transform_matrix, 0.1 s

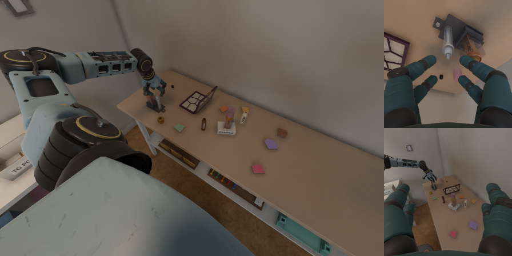R 447 -173 473, 25 95 -17, 96 -27 -11, 112, tips 19 -66 131, 19 66 131, -19 66 131, -19 -66 131. L 436 590 122, 28 19 -94, -55 84 0, 34, tips 19 25 131, 19 -25 131, -19 -26 131, -19 25 131. Base. Camera 108 50 620, 44 39 -81, 66 -75 0
right matrix: 0.156 0.956 0.247 0.447 0.136 -0.268 0.954 -0.173 0.978 -0.115 -0.172 0.473; gripper: 0.112; thumb: 0.019 -0.066 0.131; index: 0.019 0.066 0.131; middle: -0.019 0.066 0.131; ring: -0.019 -0.066 0.131
left matrix: -0.787 -0.548 0.283 0.436 -0.514 0.836 0.189 0.590 -0.341 0.003 -0.940 0.122; gripper: 0.034; thumb: 0.019 0.025 0.131; index: 0.019 -0.025 0.131; middle: -0.019 -0.026 0.131; ring: -0.019 0.025 0.131
base: 0.000 0.000 0.000

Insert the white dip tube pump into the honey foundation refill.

right matrix: 0.154 0.957 0.247 0.447 0.135 -0.268 0.954 -0.173 0.979 -0.114 -0.171 0.473
left matrix: -0.786 -0.549 0.283 0.435 -0.516 0.836 0.189 0.591 -0.340 0.002 -0.940 0.106; gripper: 0.024; thumb: 0.019 0.020 0.131; index: 0.019 -0.019 0.131; middle: -0.019 -0.021 0.131; ring: -0.019 0.021 0.131
